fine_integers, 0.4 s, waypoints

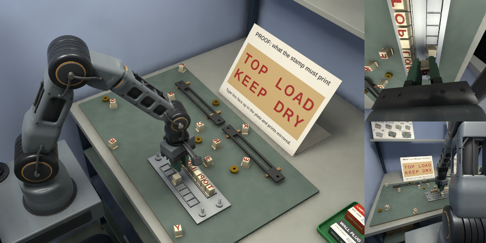R 433 -128 93, 1 -7 -100, -98 -19 0, 19. Base. Camera -12 -851 1070, 39 62 -69, 84 -54 0
43312,-12792,9277,23942,-19685,817,1891,0,0,0

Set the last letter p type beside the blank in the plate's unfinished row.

41625,-16933,9277,21830,-21795,925,0,-2,0,2
